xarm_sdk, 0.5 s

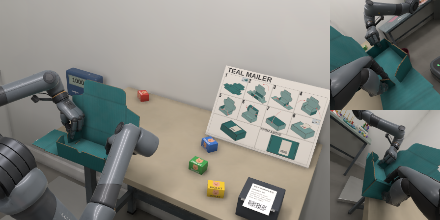R 549 -131 42, 15 30 -94, 33 88 33, 0, tips 14 41 121, 25 59 123, 6 45 63, -14 43 56. L 584 96 39, -6 -5 -100, -1 100 -5, 0, tips 9 -36 122, 24 -49 124, 6 -45 63, -14 -43 56. Base. Camera -274 -766 801, 77 42 -48, 49 -87 5
right.set_servo_cartesian([549.4, -130.5, 42.5, 160.6, 2.0, 158.7])
right.set_gripper_position(0)
right.move_thumb(13.7, 40.5, 120.9)
right.move_index(24.6, 58.8, 123.0)
right.move_middle(5.6, 45.4, 63.5)
right.move_ring(-13.6, 42.8, 56.4)
left.set_servo_cartesian([584.0, 95.7, 39.1, -177.1, -3.6, -179.6])
left.set_gripper_position(0)
left.move_thumb(9.3, -36.4, 122.5)
left.move_index(23.6, -48.9, 124.2)
left.move_middle(5.6, -45.1, 63.4)
left.move_ring(-13.5, -42.6, 56.4)
base.move(0.0, 0.0, 0.0)

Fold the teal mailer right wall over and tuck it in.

right.set_servo_cartesian([547.9, -125.8, 20.8, 161.3, 1.0, 159.2])
right.move_thumb(13.7, 41.4, 121.0)
right.move_index(24.6, 57.8, 122.9)
right.move_middle(5.6, 45.0, 63.7)
right.move_ring(-13.5, 42.9, 56.4)
left.set_servo_cartesian([584.3, 96.5, 36.6, -177.1, -4.2, -180.0])
left.set_gripper_position(133)
left.move_thumb(14.8, -21.6, 122.7)
left.move_index(25.3, -68.5, 123.9)
left.move_middle(5.6, -43.6, 69.6)
left.move_ring(-13.5, -41.6, 61.6)
